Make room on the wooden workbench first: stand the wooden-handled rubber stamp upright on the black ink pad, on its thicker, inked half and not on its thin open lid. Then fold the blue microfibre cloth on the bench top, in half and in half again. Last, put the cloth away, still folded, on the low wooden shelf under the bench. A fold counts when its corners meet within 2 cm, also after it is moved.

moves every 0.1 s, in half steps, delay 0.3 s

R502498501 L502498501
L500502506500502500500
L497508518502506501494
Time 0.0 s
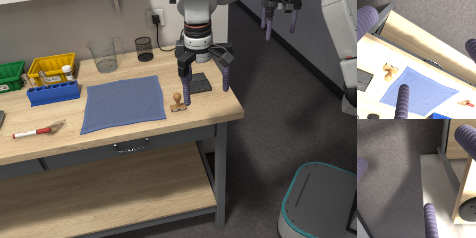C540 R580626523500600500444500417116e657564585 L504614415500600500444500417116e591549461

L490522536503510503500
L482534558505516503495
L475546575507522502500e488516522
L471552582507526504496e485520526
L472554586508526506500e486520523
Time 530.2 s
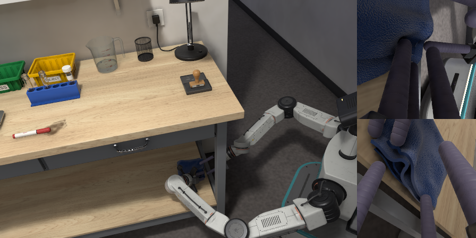C540 R505828537412546487459413473075e638781602 L504834525557553563545416530023e538801416

R499488509
hold
hold
hold
L502500501501500502503
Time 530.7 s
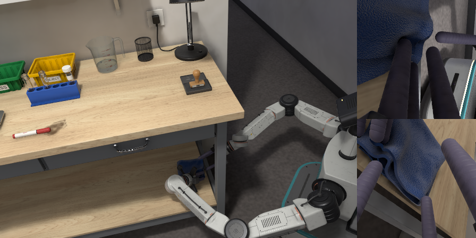C540 R504824540413547484457412478082e641779604 L504834525557553563545416530023e537801416

L504500499502500501507
L506500498502502501500
L506500498501502502508
R494502495 L506500498501500502500
R489504493 L504502499501500502500
R487506491 L504502499
R486504494
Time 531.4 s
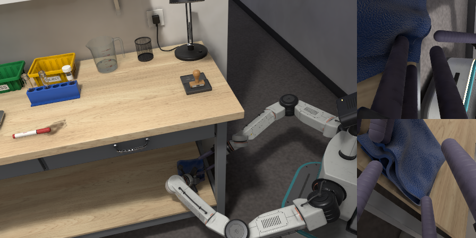C540 R504824540413547484457412478082e641779604 L504834524557553563546416529032e538801415

R486504494
R484502496
R487500498
R487500498
R487502500
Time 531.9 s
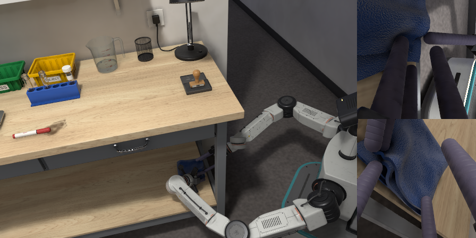C540 R501826538413547484457412478082e637780601 L505834524557553563546416528032e538801414

R490504501
R492504507
R492504507
R492504509
R493502512
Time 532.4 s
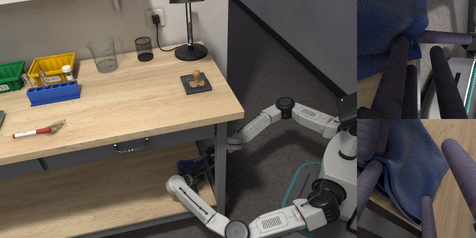C540 R497827538413547484457412478082e634780599 L505834524557553563546416528032e538801414

R492500515
R493500517
R493500517
R495498518
R495498518
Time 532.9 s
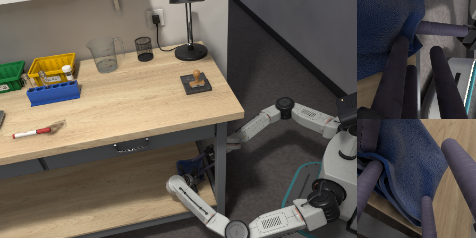C540 R495828541413547484457412479082e634780599 L505834524557553563546416528032e538801414

R494498521
R494498521
R496498520
R495498518
R495498516
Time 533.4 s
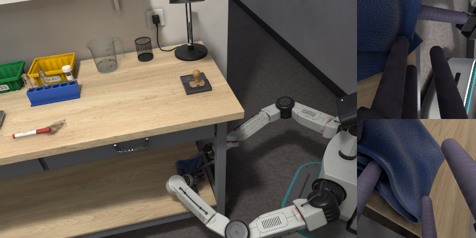C540 R493829545413547483457412479082e634779599 L505834524557553563546416528032e538801414

R497498509
hold
hold
R504498499
R510498497
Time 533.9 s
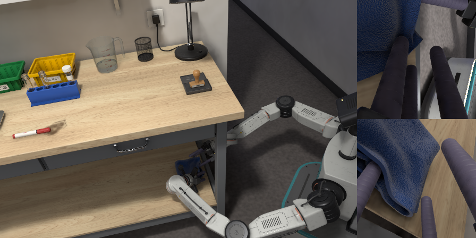C540 R491828549413547484457412479082e634777599 L505834524557553563546416528032e538801414

R512498498e506514505
R514498498
R516498497
R518496497
R519496500
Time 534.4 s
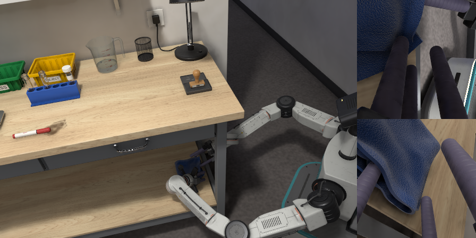C540 R493828549413547484457412479082e635778600 L505834524557553563546416528032e538802414

R519496500
R520494498
R522494496498500501504
R521488487496500499500
R520484475496500499508
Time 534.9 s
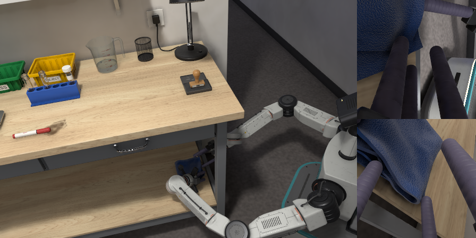C540 R498828549413547484457412478082e639779603 L505834524557553563546416528032e538802414

R520482469496500499500
R520484469493500498504
R518482469493500498500
R517482468493498498503
R518482469493498498500
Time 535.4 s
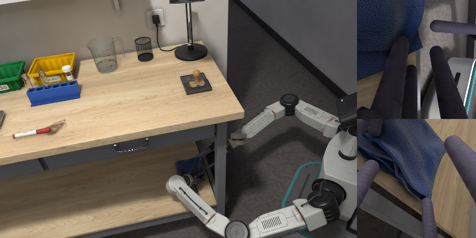C540 R504825543413547482456412482094e642779605 L505834524557553563546416528032e538802414

R518480469494500500503e502504501
R517482472496500499500e502508501
R514488479496500499500e500502500
R507494489e500500500
Re500504500
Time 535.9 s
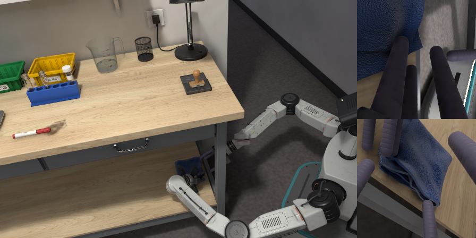C540 R508820535414547479455412487100e642778605 L505834524557553563546416528032e538801414

hold
hold
L499496498
L499492498
R502498499 L502490499
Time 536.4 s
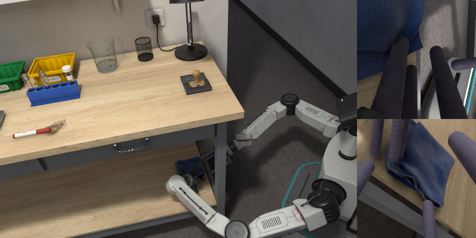C540 R510819533414547478455412488100e642778605 L505834524557553563546416528032e538802414

L502486499
L499482496
L494478494
L490476488
L487474485501500502503
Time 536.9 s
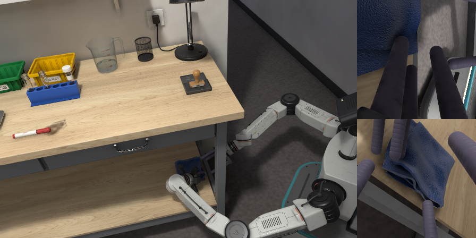C540 R510819533414547478455412488100e642778605 L505832524557553563546416528032e538801414

L485476486498496501500
L483478486496492499509
L483484491490484501500
L484488496487476504508
L485490498483472505500
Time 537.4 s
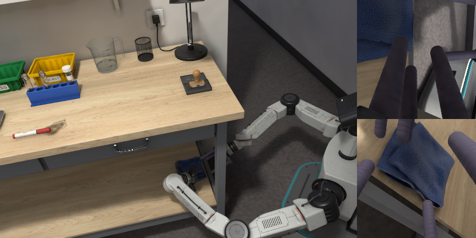C540 R510819533414547478455412488100e642778605 L501826520555554564546416530041e537797412

L483490499482472503507
L481490500482470503500
L482492497482470503508e502488485
L482490495482470503500
L482490497482470503507
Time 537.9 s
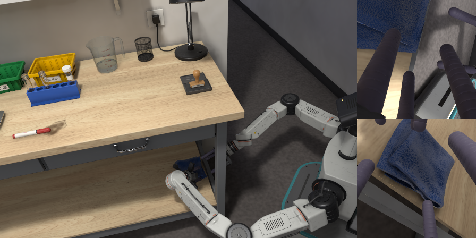C540 R510819533414547478455412488100e642778605 L496823519539564566538423552056e537792405

L482490495480470504500
L482490495480472504506
L484490496482474503500
L486492496486476502500
L489492497490482503500
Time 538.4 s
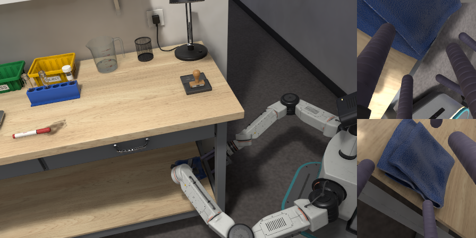C540 R510819533414547478455412488100e642778605 L491821518518576562522436573076e538787401

L493494498492490502500
L498496501496496501500
L502498499500498500503
L502498499500500500500
hold
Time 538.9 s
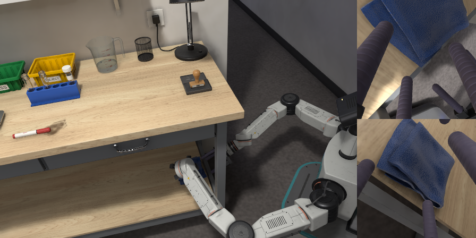C540 R510819533414547478455412488100e642778605 L488820518507583555510444582077e537782401

hold
hold
R496502507504500501500
R493506512507498502496
R491510517509498503500
R489514524514498504493
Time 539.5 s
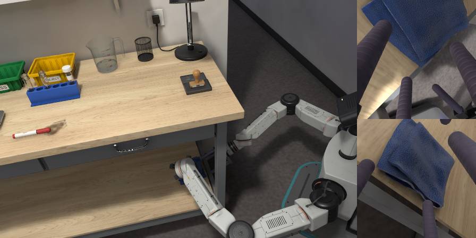C540 R510819533414547478455412488100e642778605 L488820518507583555510444582080e537782401

R487516525514496504500
R485516526514496504500
R487514525514498504500
R487514525514498504496
R487514525514498504500e497514497
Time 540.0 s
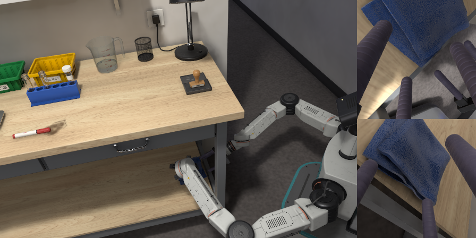C540 R506823538414546481458412478093e642777605 L488820518507583555510444582080e537782401

R486514521511498503500e494514495
R486512510e494510495
R489506503501502502500e492508494
R489502499498502501500e489506493
R489500499
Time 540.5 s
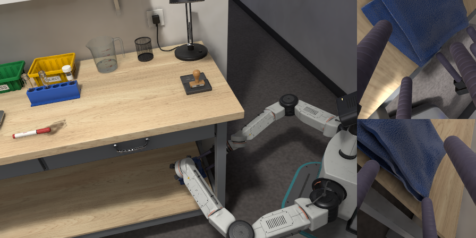C540 R502828545412546485461414466089e641779604 L488820518507583555510444582080e537781401

R489500499
R491498499498500501500
R493498498
R496498499
R498498499
